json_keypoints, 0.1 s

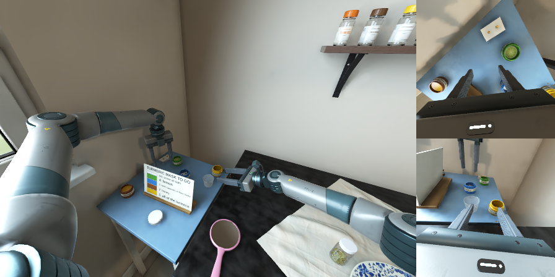R 683 255 60, 11 92 -38, 99 -12 0, 71. L 602 580 81, 0 0 -100, 87 -50 0, 76. Base. Camera 135 46 616, 76 41 -51, 48 -88 0
{"right": {"points": [669.6, 144.6, 106.1, 637.4, 260.0, 60.1, 728.3, 249.2, 60.4]}, "left": {"points": [602.3, 579.6, 201.5, 643.8, 555.8, 81.4, 560.7, 603.8, 81.5]}, "base": [0.0, 0.0, 0.000]}

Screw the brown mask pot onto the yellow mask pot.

{"right": {"points": [697.4, 139.4, 94.3, 675.6, 259.1, 53.2, 765.2, 240.4, 53.2]}, "left": {"points": [602.4, 579.7, 201.4, 643.9, 555.9, 81.3, 560.8, 603.8, 81.4]}, "base": [-0.1, 0.0, 0.000]}
